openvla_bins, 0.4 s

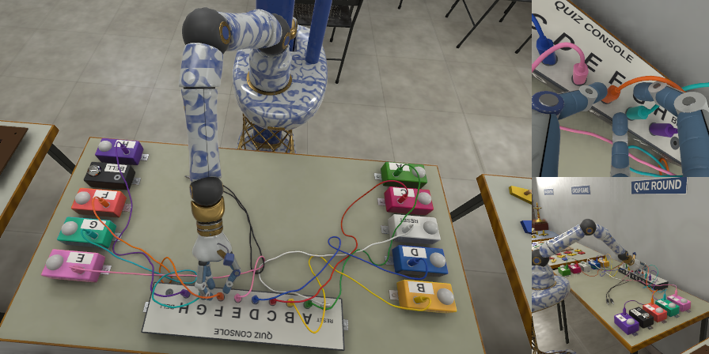R -123 273 700, 5 98 21, -100 6 -6, 33, tips 0 -24 146, 21 12 146, -22 13 147. Base. Camera 844, 3 -49 -87

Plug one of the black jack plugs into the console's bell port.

123 75 140 140 114 136 55 128 128 128 127 127 128 128 128 128 128 128 128
